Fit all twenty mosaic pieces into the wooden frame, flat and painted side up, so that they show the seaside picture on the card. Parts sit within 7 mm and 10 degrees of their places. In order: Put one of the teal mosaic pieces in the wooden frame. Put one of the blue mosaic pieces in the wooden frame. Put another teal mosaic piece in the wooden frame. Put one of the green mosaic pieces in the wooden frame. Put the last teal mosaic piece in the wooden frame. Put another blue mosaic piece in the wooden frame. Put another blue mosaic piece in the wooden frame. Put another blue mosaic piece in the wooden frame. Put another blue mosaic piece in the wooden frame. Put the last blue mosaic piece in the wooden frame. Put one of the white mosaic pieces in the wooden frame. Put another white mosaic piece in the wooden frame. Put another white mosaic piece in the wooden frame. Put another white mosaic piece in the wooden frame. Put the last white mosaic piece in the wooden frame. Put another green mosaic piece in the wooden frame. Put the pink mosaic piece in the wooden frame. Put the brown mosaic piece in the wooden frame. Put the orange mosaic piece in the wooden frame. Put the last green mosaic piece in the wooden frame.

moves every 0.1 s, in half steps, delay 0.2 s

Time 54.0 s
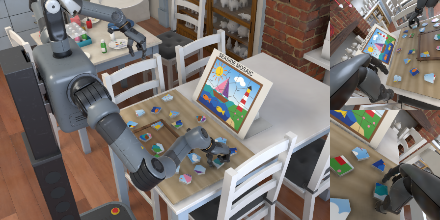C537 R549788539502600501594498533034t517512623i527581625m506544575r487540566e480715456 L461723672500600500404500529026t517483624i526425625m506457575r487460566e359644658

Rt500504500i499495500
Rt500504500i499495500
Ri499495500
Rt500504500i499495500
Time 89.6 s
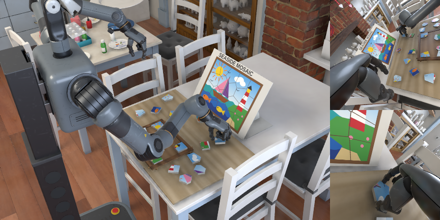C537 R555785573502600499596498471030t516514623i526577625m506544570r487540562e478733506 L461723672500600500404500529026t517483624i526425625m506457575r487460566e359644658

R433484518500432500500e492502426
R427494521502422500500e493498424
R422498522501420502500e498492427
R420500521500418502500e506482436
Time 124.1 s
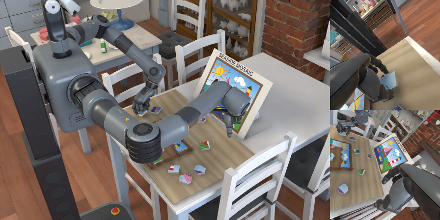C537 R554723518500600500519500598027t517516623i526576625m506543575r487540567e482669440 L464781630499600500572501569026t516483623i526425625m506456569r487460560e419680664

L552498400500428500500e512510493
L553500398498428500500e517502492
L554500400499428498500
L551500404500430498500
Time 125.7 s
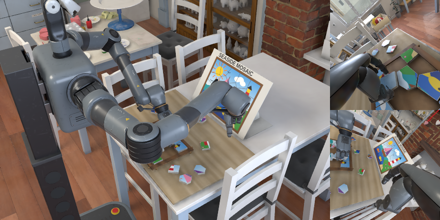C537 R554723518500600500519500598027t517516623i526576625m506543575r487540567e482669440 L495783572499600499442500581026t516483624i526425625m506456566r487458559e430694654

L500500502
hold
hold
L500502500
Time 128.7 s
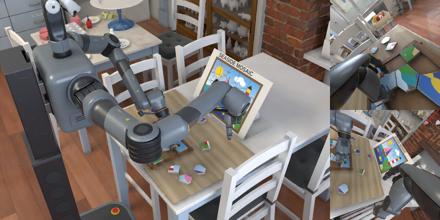C537 R554723518500600500519500598046t517504622i527589624m506543575r487540567e482669440 L496787572500600500440500580028t516485624i526424625m506456566r487458559e429699652

Rt500504494i500497493 Lt500501500i500498500m500500501r500500501
Rt500503499i500498500m500500499 Lt500499500i500499500m500500505r500501504
Rt500501499i500499499m500501500 Lm500500506r500501505
Rt500500499i500499498 Lm500500506r500501505
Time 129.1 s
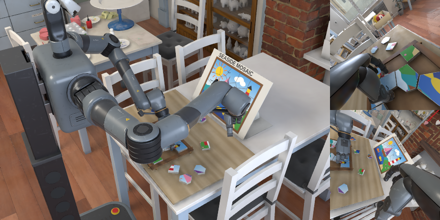C537 R554723518500600500519500598036t517510613i527582615m506543575r487540567e482669440 L496787572500600500440500580031t516486624i526422625m506456566r487458559e429699652

Rm500500501 Lm500500504r500501504
hold
hold
hold
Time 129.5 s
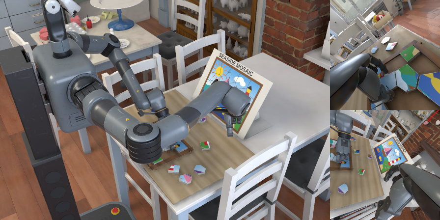C537 R554723518500600500519500598034t517512611i527580612m506544575r487540567e482669440 L496787572500600500440500580030t516485624i526422625m506456574r487459566e429699652

L500494500
L500486500
L499478504
L494474515500498502500m500500501
L490472531500494502500
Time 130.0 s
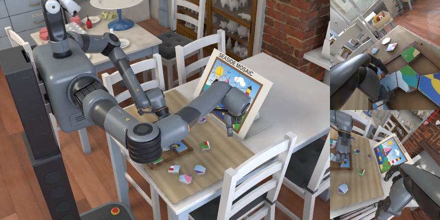C537 R554723518500600500519500598034t517512611i527580612m506544575r487540567e482669440 L496785572500600500440500580030t516485624i526422625m506456574r487460566e429699652

L482474553500490500500
L475472576500486500500
L469462591500484500500
L467450599500482500500
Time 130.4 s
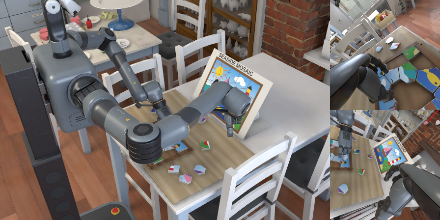C537 R554723518500600500519500598034t517512611i527580612m506544575r487540567e482669440 L493779581500600500435500576030t516485624i526422625m506456575r487460566e424694657

L466442601500482500500e424422540
R498506501500498500500 L466438601500482502500
R493520504500490500500 L466436601500482502500
R481544510500476500500 L466438601500482502500
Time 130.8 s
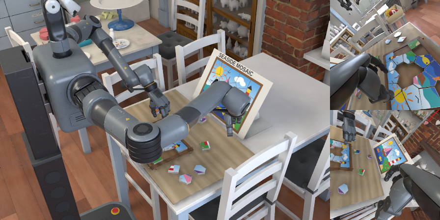C537 R554723518500600500519500598034t517512611i527580612m506544575r487540567e482669440 L485768602500600500426501567030t516485624i526422625m506456575r487460566e407681667

R467576516500458500500 L468436603501482502500
R457600522500444500500 L468436603501482502500
R454608526502438500500 L468436601502482500500
R454608527502438500500 L468436603500482500500
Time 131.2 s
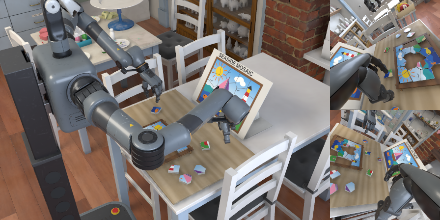C537 R549736520500600500495500600034t517512611i527580612m506544575r487540567e484677441 L478754625500600500417500556030t516485624i526422625m506456575r487460566e389663670

R454606526500440500500 L466436603500482502500
R454606526500440498500 L466436603501482502500
R454606526502440500500 L468440603501482502500
R457600524500444500500 L468442601500482502500
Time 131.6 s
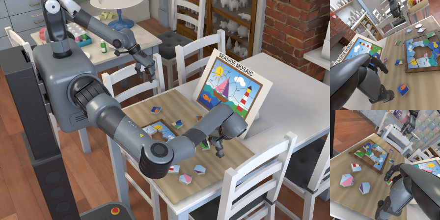C537 R539760526499600501451499587034t517512611i527580612m506544575r487540567e488694449 L470740647501600500410501544030t516485624i526422625m506456575r487460566e372652666

R464584522500452500500 L471444590500484502500
R473562516500464500500 L477450573500488502500
R481540510500478500500 L485464550500492502500
R491522504500488498500 L491480529
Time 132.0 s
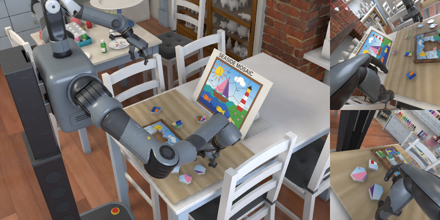C537 R531779531498600501423498564034t517512611i527580612m506544575r487540567e491706460 L464728665500600500406500533030t516485624i526422625m506456575r487460566e360648660

L497492512502498500500
R500502500
L500500500500500500500
hold
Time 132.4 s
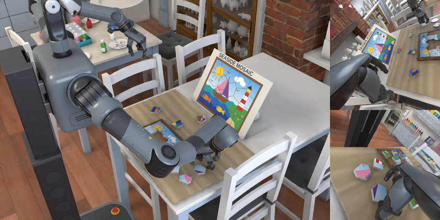C537 R529784532499600502416498555034t517512611i527580612m506544575r487540567e491709464 L461723672500600500404500529030t516485624i526422625m506456575r487460566e358647659

hold
R498506500500500502500
R498512500
R498518501e505500505
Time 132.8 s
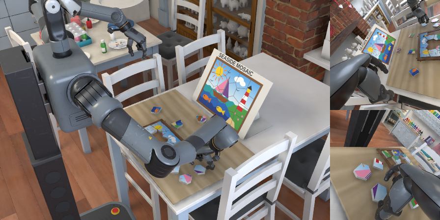C537 R529785532499600502416498555034t517512611i527580612m506544575r487540567e491709464 L461723672500600500404500529030t516485624i526422625m506456575r487460566e358647659

R498520500e502504507
R500518500e500506506
R500516500
hold
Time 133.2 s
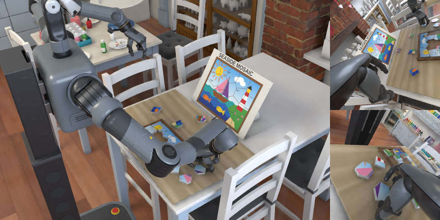C537 R528789532498600501416497555034t517512611i527580612m506544575r487540567e492710465 L461723672500600500404500529030t516485624i526422625m506456575r487460566e358647659

R500502500
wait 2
Rt500505497i500495497
hold
Rt500505497
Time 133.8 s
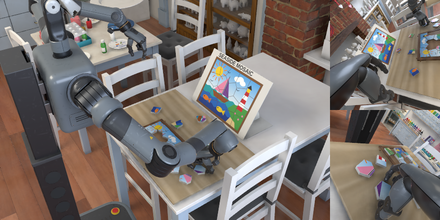C537 R528790532498600501416498555034t517512611i527580612m506544575r487540567e492711466 L461723672500600500404500529030t516485624i526422625m506456575r487460566e358647659

Rt500503498i500497499
Rt500506499i500495499
hold
Rt500502500i500498500m500500499
Rt501504499i500496499m500500497r500500498
R500498500t501505498i500495498r500500497
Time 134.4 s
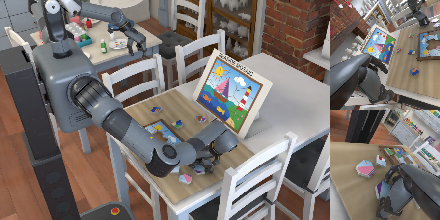C537 R528790532498600501416498555025t517517608i527575609m506544575r487540567e492711466 L461723672500600500404500529030t516485624i526422625m506456575r487460566e358647659

R500490500t501506499i500494498m500500497
R497480503500504500500t500507499i499493498m500500497r500500497
R489472512500510500500m500500497r500500497
R478472523500524500500t500508498i499492497m500500497
R465472541500542500500t501508498m500500497r500500497
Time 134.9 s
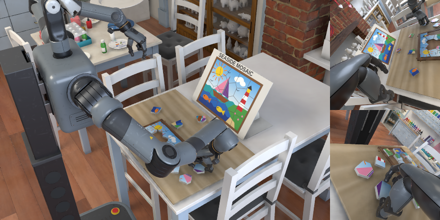C537 R528788532498600501417498556025t517518608i527575609m506544571r487541563e492710465 L461723672500600500404500529030t516485624i526422625m506456575r487460566e358647659

R455478555500556500500
R444490564500566500500m500500497r500501497
R441496570500572500500
R439498571502574500500m500500497r500501498
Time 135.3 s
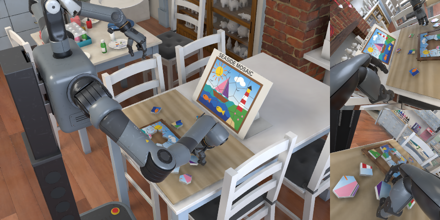C537 R523783539499600501432498573025t517518608i526574609m506544568r487541560e487709458 L461723672500600500404500529030t516485624i526422625m506456575r487460566e358647659

R438498573502574499500
R436498574502574499500e426572508
R438498575502572499500m500501499r500501499e401598533
R438498575502574499500 L500500500
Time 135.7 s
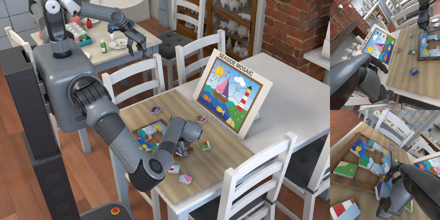C537 R508783555499600501486499599025t517518608i526574609m506544565r487542557e478714453 L461723672500600500404500529030t516485624i526422625m506456575r487460566e358647659

R443500570501572496500
R449506561499564498500
R461510548499550498500
R473512532499532498500
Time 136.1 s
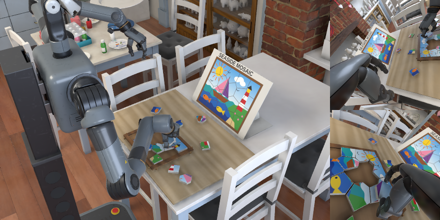C537 R495782571500600502539498592025t517518608i526574609m506545564r486543557e455735464 L461723672500600500404500529030t516485624i526422625m506456575r487460566e358647659

R485510519500516498500
R494504507500506498500
hold
hold
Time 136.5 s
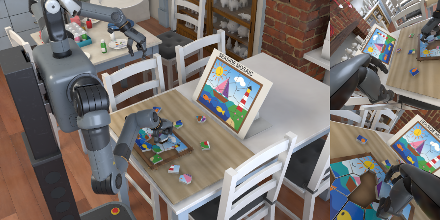C537 R489784579501600502562498579025t517518608i526574609m506545564r486543557e441742475 L461723672500600500404500529030t516485624i526422625m506456575r487460566e358647659

hold
R498502500498496500500
R498504500496492501500
R498508500496492501500
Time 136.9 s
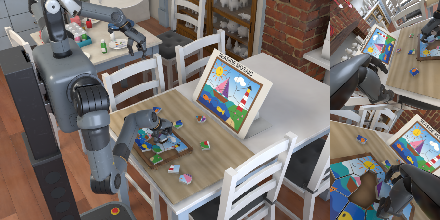C537 R489785579502600502562497578025t517518608i526574609m506545564r486543557e440742475 L461723672500600500404500529030t516485624i526422625m506456575r487460566e358647659

R498510500
R500512500500498500500
R500512500
R500510500
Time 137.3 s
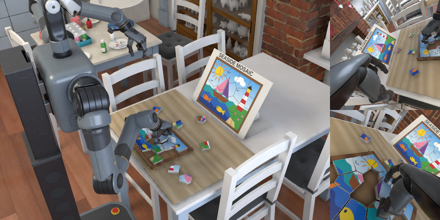C537 R488786579501600500559500581025t517518608i526574609m506545564r486543557e442742475 L461723672500600500404500529030t516485624i526422625m506456575r487460566e358647659

R500508500
hold
hold
hold
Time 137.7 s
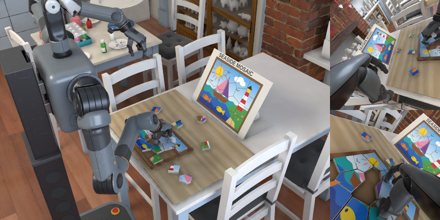C537 R488789579501600500558500581025t517518608i526574609m506545564r486543557e442742475 L461723672500600500404500529030t516485624i526422625m506456575r487460566e358647659

Rt501504499i500496499
Rt500501500i500499500
Rt500499500i500501500
Rt500498500i500502500
Rt500497500i500503500
Rt500498500m500499505r500499504
Rm500498507r500499505
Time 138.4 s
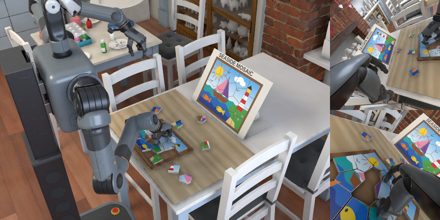C537 R488789579501600500558499581027t517517608i527575609m506545564r486543557e442742475 L461723672500600500404500529030t516485624i526422625m506456575r487460566e358647659

Rt501500500m500498508r500499505
Rm500500506r500499505
Rm500501504r500499505
Rr500499504
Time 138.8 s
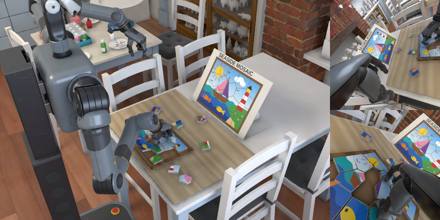C537 R488789579501600500558499581029t517515608i527577609m506543569r487542560e442742475 L461723672500600500404500529030t516485624i526422625m506456575r487460566e358647659

Rm500500502
R500496500m500500501r500500501
R500490500
R501484494
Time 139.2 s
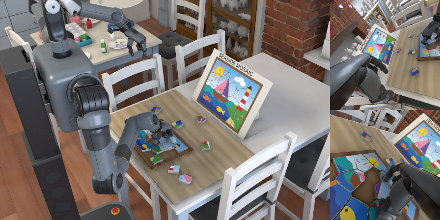C537 R488789579501600500558499581029t517515608i527577609m506544574r487540566e442742475 L461723672500600500404500529030t516485624i526422625m506456575r487460566e358647659

R504478483500498500500
R511478464500494500500
R517482440500490500500
R525488420500488500500
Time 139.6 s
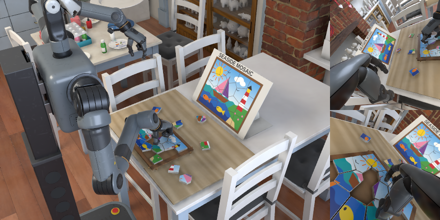C537 R489785577502600500558499582029t517515608i527577609m506544575r487540566e442741474 L461723672500600500404500529030t516485624i526422625m506456575r487460566e358647659

R528494406502486500500
R530500398502486500500
R530504396502486500500
R528508404501486502500
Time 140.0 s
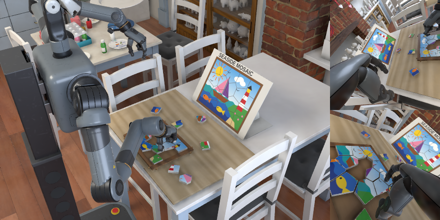C537 R494782561502600500550499586029t517515608i527577609m506544575r487540566e445733458 L461723672500600500404500529030t516485624i526422625m506456575r487460566e358647659

R526512414500486502500
R521514433500490500500
R513514456500494500500
R506510475
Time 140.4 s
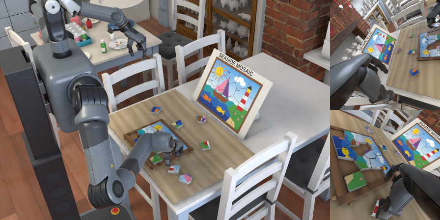C537 R500784540501600502541498591029t517515608i527577609m506544575r487540566e449717440 L461723672500600500404500529030t516485624i526422625m506456575r487460566e358647659

hold
hold
hold
R500504500
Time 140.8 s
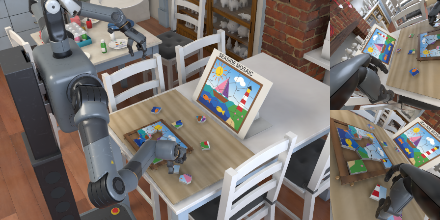C537 R502786534501600502538498592029t517515608i527577609m506544575r487540566e451711437 L461723672500600500404500529030t516485624i526422625m506456575r487460566e358647659

R500510500
R500516502
R500518502
R500518500
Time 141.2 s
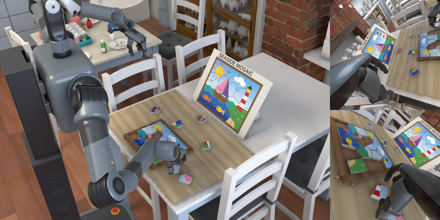C537 R502787534501600502538498592029t517515608i527577609m506544575r487540566e450711437 L461723672500600500404500529030t516485624i526422625m506456575r487460566e358647659

R500514500
R500508500
hold
hold
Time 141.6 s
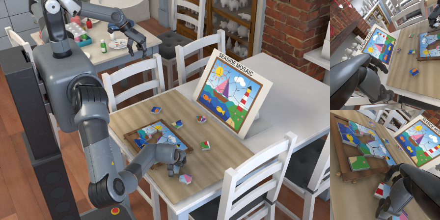C537 R502791534501600502538498592029t517515608i527577609m506544575r487540566e450713438 L461723672500600500404500529030t516485624i526422625m506456575r487460566e358647659

hold
Rt500505500i500495500
hold
Ri500495500
Rt500503500i500495500
Ri500495500
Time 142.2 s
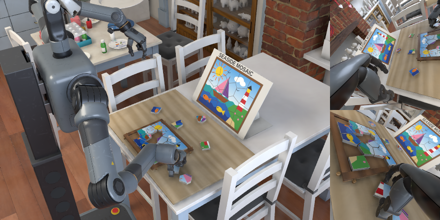C537 R502791534501600502538498592024t517518608i526574609m506544575r487540566e450714438 L461723672500600500404500529030t516485624i526422625m506456575r487460566e358647659

Rt500502500i500495500
Rt500500499i500498499
Rt500502499i500497498m500500498r500500498
R500498500m500500497r500500497
R500490500t500505499i499495498
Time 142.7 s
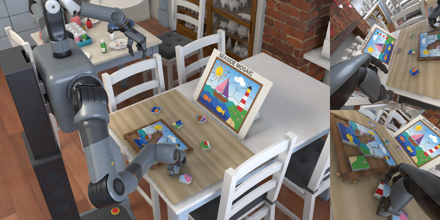C537 R502791534501600502538498592020t517520608i526570610m506544575r487540566e450714438 L461723672500600500404500529030t516485624i526422625m506456575r487460566e358647659

R499480504500504500500i499494498m500500497r500500497
R499472512500510500500t501506498i500493498m500500497r500500497
R497470526500524500500t501507498m500500497
R495470542500540500500i499492497m500500497r500500497
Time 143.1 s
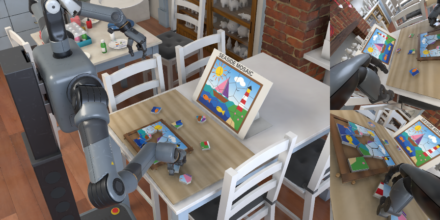C537 R502789534501600502539498592020t517520608i526570609m506544572r487540563e449713438 L461723672500600500404500529030t516485624i526422625m506456575r487460566e358647659

R495476559500556500500
R494488571500568500500m500500497r500501497
R494498571498570500500
R493504566499562498500m500500497r500501498e443558620
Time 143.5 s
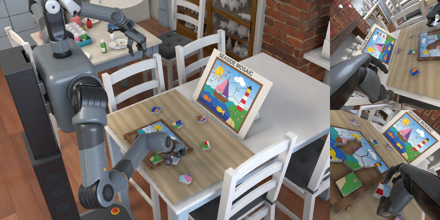C537 R501783543501600502563498577020t517521608i526570609m506544568r487541560e437726448 L461723672500600500404500529030t516485624i526422625m506456575r487460566e358647659

R494508554499548498500
R497508536500532498500
R498506518500518500500m500501499r500501499
R499504506500506500500
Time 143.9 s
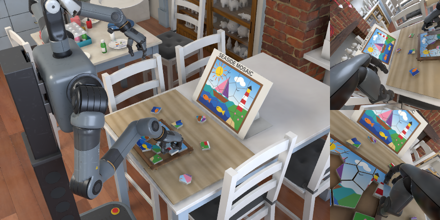C537 R500783555502600501589498545020t517521608i526570609m506544565r487542557e424740473 L461723672500600500404500529030t516485624i526422625m506456575r487460566e358647659

hold
R500500500
hold
R498502501
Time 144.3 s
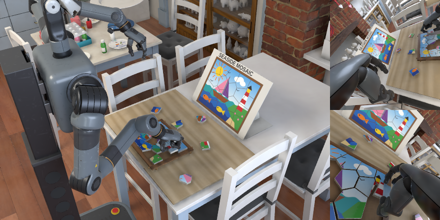C537 R499785559502600501594498534020t517521608i526570609m506545564r486543556e423741477 L461723672500600500404500529030t516485624i526422625m506456575r487460566e358647659

R498508501498496500500
R498514501
R500514502
R500512500
R500512500
